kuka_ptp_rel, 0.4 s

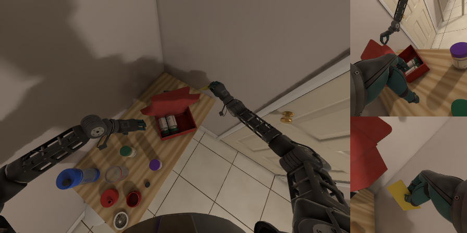R joints 33 47 -58 71 40 26 9, 675 -274 1026, 75 30 -60, 48 39 79, 0, tips 15 43 123, 21 54 125, 4 52 125, -12 49 121. L joints 34 70 -58 123 79 -48 -35, 402 204 1050, 9 5 -99, -24 97 2, 82, tips 15 2 125, 21 -95 126, 4 -95 126, -12 -96 121. Torso joints 623. Base. Camera 217 -4 1682, 38 -3 -93, -7 -100 0

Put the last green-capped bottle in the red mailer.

L: PTP_REL {A1 -7.08, A2 0.38, A3 2.04, A4 -19.55, A5 35.59, A6 -9.10, A7 -15.76}
